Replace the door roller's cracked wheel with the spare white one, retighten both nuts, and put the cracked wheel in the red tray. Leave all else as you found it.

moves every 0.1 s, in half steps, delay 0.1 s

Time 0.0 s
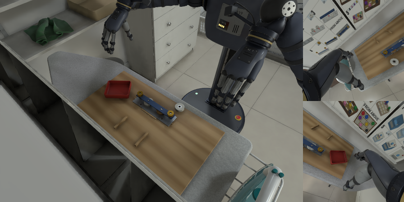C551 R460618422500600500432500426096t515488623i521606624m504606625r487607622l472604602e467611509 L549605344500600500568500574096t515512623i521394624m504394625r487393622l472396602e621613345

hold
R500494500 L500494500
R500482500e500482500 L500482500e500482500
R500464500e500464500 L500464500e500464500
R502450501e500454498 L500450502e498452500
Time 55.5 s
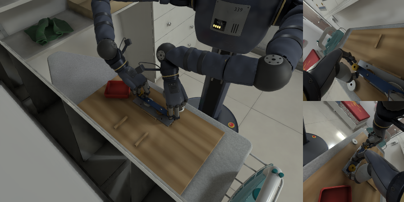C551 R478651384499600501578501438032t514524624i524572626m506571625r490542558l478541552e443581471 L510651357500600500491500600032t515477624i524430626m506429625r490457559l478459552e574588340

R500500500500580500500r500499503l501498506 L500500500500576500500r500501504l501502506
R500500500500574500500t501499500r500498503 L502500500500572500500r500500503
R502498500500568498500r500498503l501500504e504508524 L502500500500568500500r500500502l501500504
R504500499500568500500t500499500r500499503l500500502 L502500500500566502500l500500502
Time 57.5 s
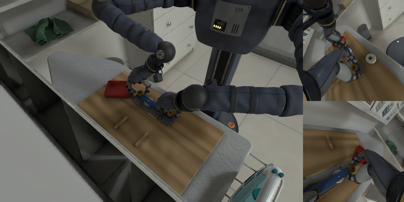C551 R479651383500600500401500511034t515523624i523572626m506571625r490540566l479539560e448585436 L510651357500600501561501421034t515478625i524429626m506429625r490460566l479461560e601597328

hold
hold
R500500500
L500500498
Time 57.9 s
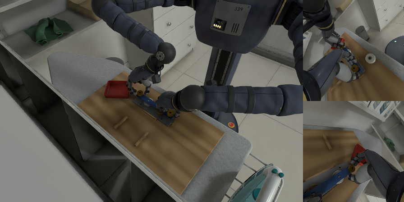C551 R479651384500600500401500513034t515523624i523572626m506571625r490540566l479539560e449582433 L510651357500600501559501420034t515478625i524429626m506429625r490460566l479461560e600597328

L500500498
R500500500 L500500498
hold
hold
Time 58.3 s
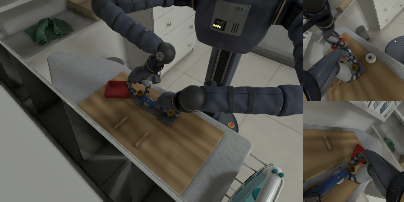C551 R479651384500600500401500513034t515523624i523572626m506571625r490540566l479539560e449582433 L510651357500600501559501420034t515478625i524429626m506429625r490460566l479461560e600597328

R500500500500498500500t500502500i500496499m500498500 L500502500500498498500t500497500i500504500m500502501
R500500500500496500500t500505500i500494499m500495500e500486500 Lt500494500i500507500m500510501
R500500500500496500500i500494500e501478498 L500500500498496500500i500507499m500505500
R500500500500496500500t500504500m500495500e500480500 L502498500498494500500t500495500i500505500m500506500
R500500500500494500500t500504500i500496500m500495500 L502498500500492500500t500495500i500503500m500501500
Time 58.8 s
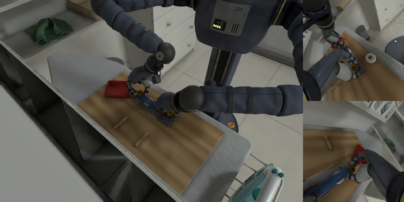C551 R479651384500600500401500511025t515526624i524566625m506567625r490540566l479539560e449580433 L509651357500600500561500421023t515473625i524435626m506435626r490460566l479461560e600597328

R500500500500486500500t500501500i500499500m501500500 L500500500500486500500t500497499i500502499m500503499
R500500500500460500500t500506498i500498499m500499499r500500499l500500499 L500500500500462500500t501493497i499505498m500506497r500500498l500499498
R500498502500434500500t501511497i499496499m500497498r500500497l501500497 L502500500500434500500t501489497i499506498m500507497r500500497l501500497e538468487
R500498502498424500500t501513496i499495498m500495498 L502498500500424502500t501491498m500505498l501499497
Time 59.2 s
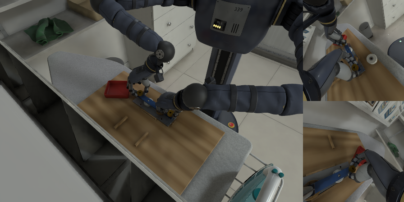C551 R479651383500600501401500490021t516528624i523563625m506564625r490540565l479539559e447577439 L510651356501600500576499435019t515470624i524437625m506436625r490459564l478461558e605593327

R499498502498428500500r500500497l501501497 L500498500500428502500t501491498m500506498r500500497l501499497e519446492
R499498502500432500500t499512497i499494498m500494498r500500497l501500497 L500500500500434500500t502490497i498507498m500507497r500500497
R498498500500434500500l500500498e487496575 L502500500500434498500t502489497l500500498
R498498500500430500500r500500497l500500498 L502500500500430500500r500500497l500500498
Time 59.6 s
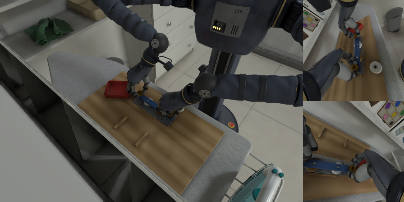C551 R479651384500600501415500447018t517530624i523563625m506564624r491540561l479539555e444578450 L510651357500600500597500476018t515469624i524437625m506436625r490459561l479460555e607586326

R499500502500428500500t498512497l500500498 L500500502500426500500i499508498l500500498
R499500502500422498500r500501497l500501498 L500500502500422500500t501491497i499507498m500505498r500499497l500499498
R499500502500416498500 L500500500500416500500t501490497m499506498l500499498
R499500502498414499500e506490568 L498498500498414500500t501489497i498508498
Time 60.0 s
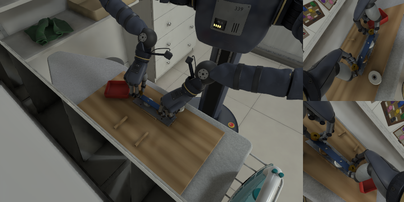C551 R479651384500600501461501408018t517530624i523563625m506563625r491540558l479540553e443577471 L510651357500600500593500535018t515469624i524437625m507436625r490459558l479459552e601587327

R499500502498422499500t497511496r499501499l500501499 L498498500498422500500r499499499l500499499e443512518
R498500500500432498500 L500500498500432500500i499507498
R498500500500438500500 L500500498500436500500t501490497i499506498m501504498r499499499
R496500499500440500500t498510497r500502499l500501499e500502500 L500500500500438498500t501492498i499504498m501503499r500499499
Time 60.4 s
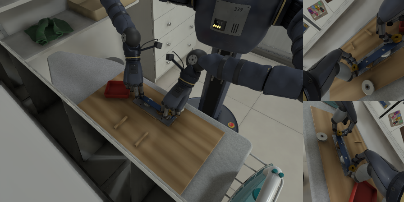C551 R479651384500600501515501401018t516531623i523563625m506564625r490541557l478541552e444574476 L510651357499600500561500579018t515470624i524438625m506437625r490458556l478458551e590591331

R496500499500440498500e498522499 L500500500500440498500
R496500501500440498500e497532495 L500500500500442498500
R498500500500436500500e494536485 L500500500500436498500e451506528
R498500499500424500500e495540468 L500500500500424500500e442482534
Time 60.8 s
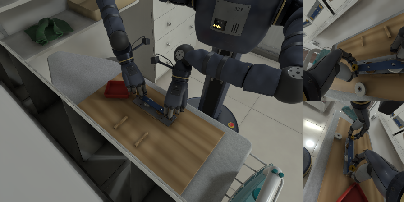C551 R478651384499600501556501417018t516531623i523563625m506564625r490543556l478542551e443579474 L510651357500600500521500598019t515470624i524437625m507437625r490457556l478458551e579594336

R498500499500412498500 L500500500500414500500e441486538
R498500499500402498500 L500500498500406498500e443508544
R500500498501398498500 L500500498500400498500e448494543
R500500498502396500500 L500500498500398500500t501490497i499505499e447470543
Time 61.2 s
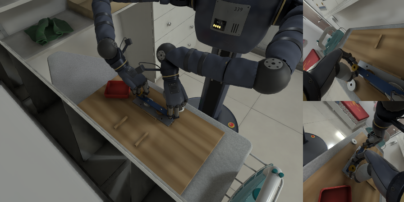C551 R478651384499600500595501468018t515531623i523563625m506564625r490543556l478542551e443583461 L509651357500600500457500590019t515470624i524437625m507437625r490457556l478458551e567592345

R500498498500404500500 L500498498498406500500t502488497i499506499m499504499e459466536
R501498498500442500500 L500498500500442500500t502487496m499505498
R501500498502480500500
R502498500502496500500 Lt503490497i499505498m500504498
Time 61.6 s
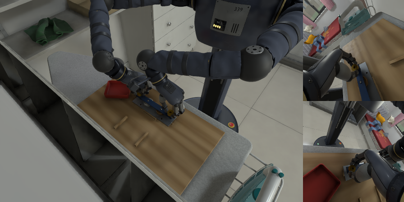C551 R478651384500600500598500521018t515531623i523563625m506564625r490543556l478542551e444584449 L509651357500600500417500555018t514470624i524437625m506437625r490457556l478458551e562588350

Lt502492498m500503499
Li499505499
hold
hold
hold
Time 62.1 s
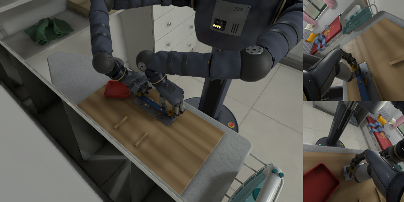C551 R478651384500600500598500522018t515530624i523563625m506564625r490543556l478542551e444584449 L509651357500600500417500556019t515470624i524437626m506437625r490457556l478458551e562588350

L502498500
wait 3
R500500500500506500500t499506499i500496499m500496499 L502498500500506500500t501495499i500503499m500502499
R500500500500518500500t500501500i500499500m500499500 L502498500500518500500t500499500i500501500m500501500
R500500500500552500500t500499500i500501500m500501500 L502500500500552500500t500501500i500499500m500498500e515494484
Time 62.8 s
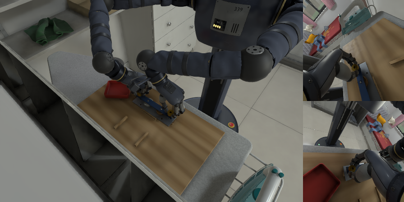C551 R478651384500600501599500516019t515529624i524563625m506564625r490543556l478542551e444584451 L510651357500600500420500560020t515471624i524437626m506437625r490457556l478458551e563587349

R500500500500588500500t500498500i499503500m500503500 L500500500500588500500t500502500i500497500m500497500e535508467
R500500502499606502500t500497500i499504500m500504500 L500500502500606500500t499503500i500495500m500496500e546514458
R500500502499608502500t500496500i500503500m500504500 L502500501500606502500t499505500i500493500m500494500r500501502l500501501
R502498500498596500500i500503500e504486577 L502498501500596502500t500504500r500501504l501502503
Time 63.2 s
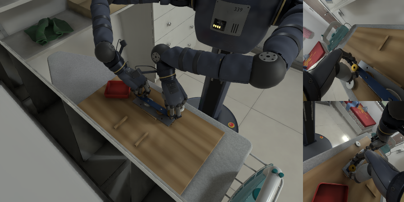C551 R478651384499600501585501448027t514526624i523568625m506569625r490543556l478542551e443583468 L509651357500600500478500598028t515475624i524432626m506432625r490458556l478458551e572588341

R502498500498584499500r500499501l500499501 L502498500500584500500l501502506
R502500500500576500500t501499500m500501500r500499502 L500500500500576500500m501499500r500501506l500500504
R500500502500570500500t501498500i500501500r500498506l501498505 L502502500500570500500l500501502
R502500501500566500500i501501500m500501500r500499504l501499503e504492516 L502500500500564500500r500499503l500500502
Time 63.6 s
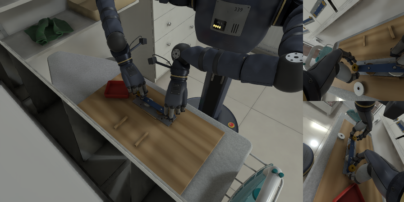C551 R478651384499600501549501413030t515524624i523569625m506570625r490542557l478541552e444581476 L510651357500600500530500595033t515477624i524429626m506429625r490459562l478460556e579584336

R502500500500566500500l501499505 L502500500500564500500r500500502
R502500500500568500500r500500502l500499504 L502500500500566502500r500500502l500500502
R500500500500572500500i500501500l500499504 L500500500502570501500
R500498498498574500500r500500502l500500502e495504470 L500500498502572500500r500501501e559490480
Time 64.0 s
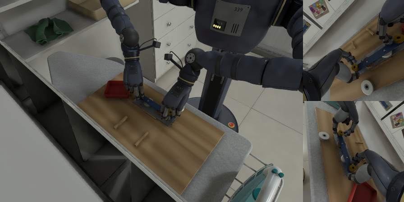C551 R479651384500600501495501400033t515523624i524570625m506571625r490541562l478539558e444581477 L510651357500600500576500565034t515477624i524429626m507429625r490459565l478460559e594581329

R500498498498580500500r500500502 L501500498500578500500l501500501
R500500498500586502500r500500502 L502500500502584500500e550476486
R501500498500586502500r500500502 L502500500502584500500
R501500498500576502500 L499498496502574501500
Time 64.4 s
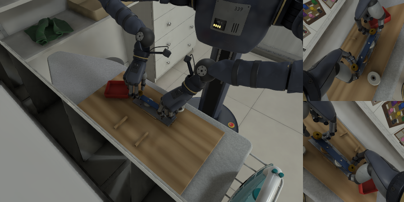C551 R479651384500600500440500420033t515523624i524571625m506571625r490541565l478539559e443582464 L510651357501600499599499511034t515477624i524429626m507429625r490460566l479460559e603577327

R500502500502564500500r500499501 L499500496502562501500
R498502500502560500500e508504428 L498498499500558502500e504494501
R500500500502562501500 L498500500500560500500e503536497
R500498500502564501500 L498500499500562500500e504578493
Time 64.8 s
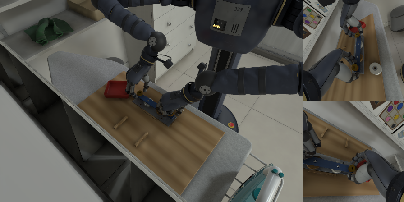C551 R478651384500600499410500456033t515523624i524571625m506571625r490540566l478539559e444583449 L510651357500600499594500466034t515477624i524429626m507429625r490460566l479460559e604578326

R501500498502564500500 L501500498500564500500e496592499
R502502500502556500500 L502502500500558500500
R500500502502532501500 L500500502502536501500e487540505
R499500502500510502500
